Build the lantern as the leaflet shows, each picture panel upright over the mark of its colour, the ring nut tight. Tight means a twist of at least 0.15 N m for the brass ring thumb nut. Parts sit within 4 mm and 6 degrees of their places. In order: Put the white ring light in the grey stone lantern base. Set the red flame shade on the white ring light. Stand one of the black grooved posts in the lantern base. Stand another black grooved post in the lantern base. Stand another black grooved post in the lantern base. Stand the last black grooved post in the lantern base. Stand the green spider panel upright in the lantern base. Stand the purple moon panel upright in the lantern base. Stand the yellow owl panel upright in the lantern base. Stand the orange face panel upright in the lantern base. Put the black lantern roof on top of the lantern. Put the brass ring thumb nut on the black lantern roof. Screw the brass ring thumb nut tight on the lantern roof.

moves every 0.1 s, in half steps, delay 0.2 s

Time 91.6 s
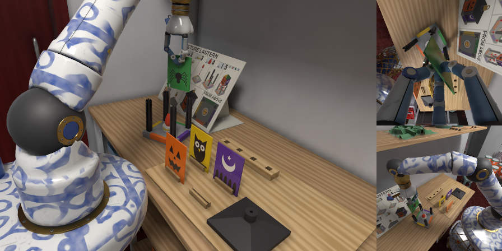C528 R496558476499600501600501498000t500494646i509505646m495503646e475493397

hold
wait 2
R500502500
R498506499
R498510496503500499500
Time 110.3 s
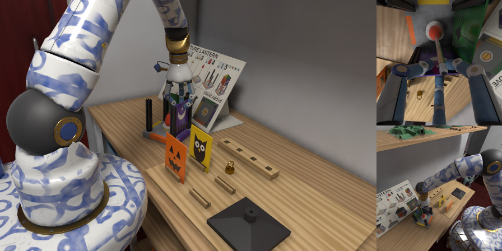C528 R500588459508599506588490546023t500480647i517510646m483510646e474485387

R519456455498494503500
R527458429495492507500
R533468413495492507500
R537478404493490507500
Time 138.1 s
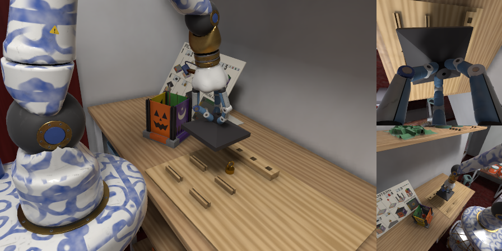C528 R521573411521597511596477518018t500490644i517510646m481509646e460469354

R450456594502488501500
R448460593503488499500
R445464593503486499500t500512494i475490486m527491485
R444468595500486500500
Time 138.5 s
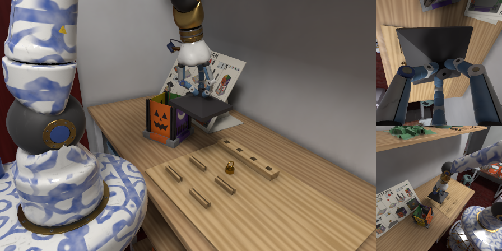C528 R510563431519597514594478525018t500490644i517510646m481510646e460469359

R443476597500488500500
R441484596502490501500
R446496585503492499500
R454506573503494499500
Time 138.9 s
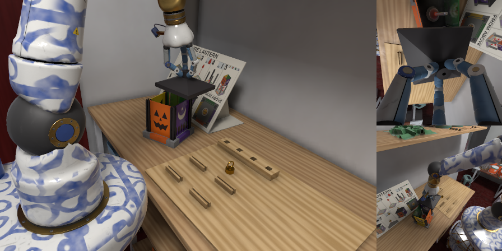C528 R498557451518597515591477534018t500490645i517510646m481510646e463472369

R469516552
R483518527
R496512509t500511493i474491485m528491484
hold
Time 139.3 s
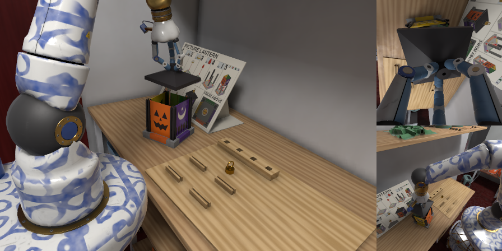C528 R490560465518597517590477537018t500490645i517510646m481510646e464476377

hold
Rt499510494m528492484
hold
hold
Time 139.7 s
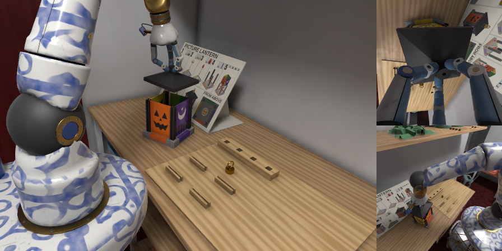C528 R490560465518597517590477537018t500490644i517510646m481510646e464476377

R498500499498496499500
R494504498497492498500
R491506499495490497500t499509495m529492484
R491506496493490495500
R492506497493490495500
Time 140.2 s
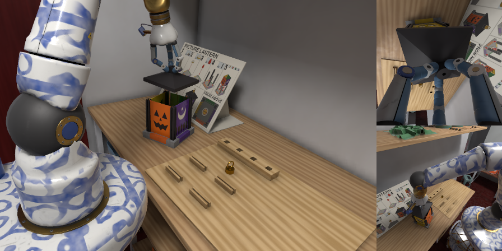C528 R489561465518597516589477540018t500490644i517510646m481510646e464476378

R494508498495492497500t499509495m529492483
R496508499497494498500t499509495
R498510499
R498510499
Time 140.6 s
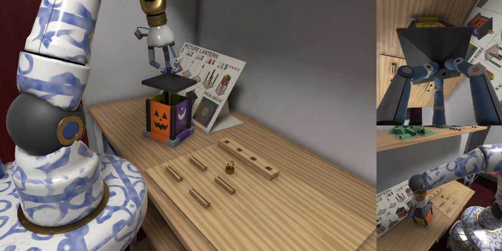C528 R487563464520597514585476547018t500490644i517510646m481510646e464477379

R500512500
R500510500t499508496m529493483
R500510500t499508496
R501510498t499508496i474492485
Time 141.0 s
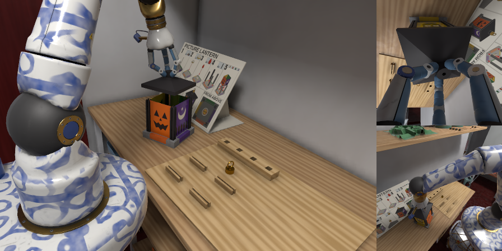C528 R487565464520597513585476548018t500490644i517510646m481510646e464477380

R501512498
R500510500m529493483
R498510499t499508496
R498510499t499508496
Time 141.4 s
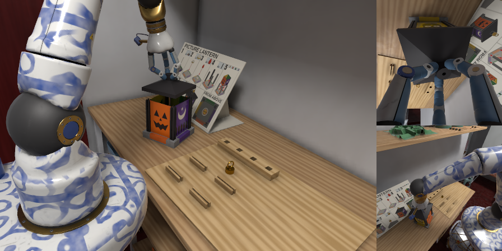C528 R487568464520597513585476547018t500490645i517510646m482510646e464478380

R500512500t499508496
R500510500t499508496i474493486
R500510500t499508496m530493483
R500510500t499508496
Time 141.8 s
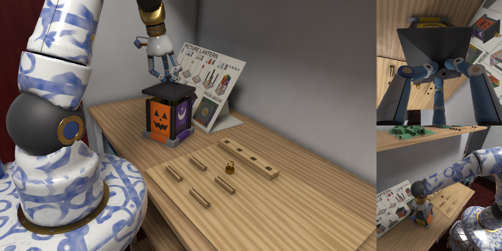C528 R487570464520597513585476547018t500490645i517510646m482510646e464478381

R500512500t499508496
R500512500t499507496
R501510498
R500510500t499507497
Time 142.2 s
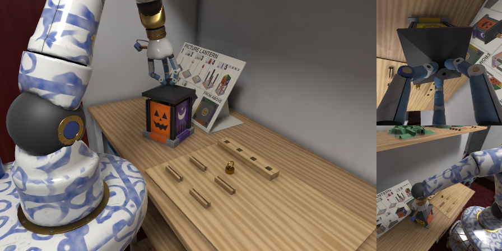C528 R487572464520597513585476547018t500490645i517510646m482510646e465479382

R500510500t499507497
R498512499t499507497
R498510499t499507496
R500510500t499507496
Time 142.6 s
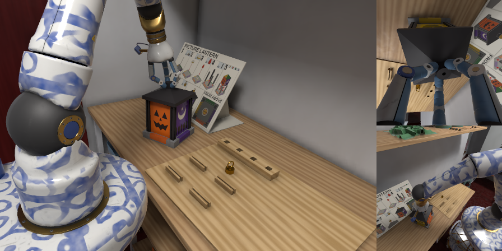C528 R487575464520597513585476547018t500489645i517510646m482510646e465479383

R500510500t499507496i473493485
R500508500t499507497
R500504500t499507497i473494486
Rt499507497
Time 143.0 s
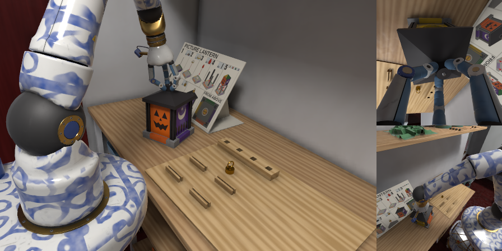C528 R487577464520597513585476547018t500490645i517510646m482510646e465480384

Rt499507497
Rt499507497
Rt500503498i486496494m515495493
R500498500t500500499i499500500m501500500
Rt500499500i501500500m499500500
Rt500499500i501501500m500501500
Rt500498500i501501499m500501499
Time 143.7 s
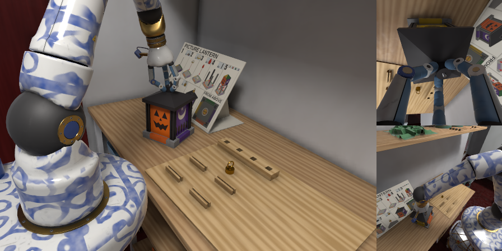C528 R487577464520597514585476547021t500488645i519511646m479510647e465480384

Rt500497500i502501500m499502500
Rt500487501i508505500m493505500
Rt500486501m492506500
Rm495503500
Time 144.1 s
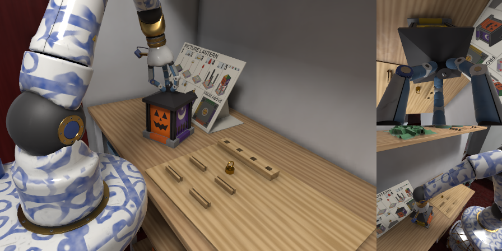C528 R487577464520597513585476547029t500484646i522512646m477513647e465480384

Ri501500500m500501500
R500488500t500499500i497498500m504498500
R500472500
R508460491500496500500m503498500
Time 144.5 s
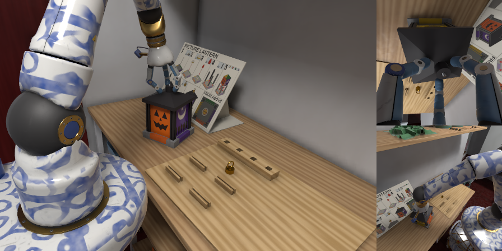C528 R487576464520597513585476548042t500473646i526515646m474515647e465479383

R523458474501490498500
R536468459503480495500
R542480454503470492500
R544492450502464489500
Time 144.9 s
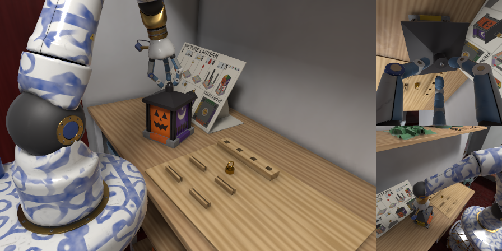C528 R490569461520597515582475551038t500473646i524514646m476514647e464476376

R544502450502462489500
R543508452501464488500
R543514452499464487500
R543518455496464488500
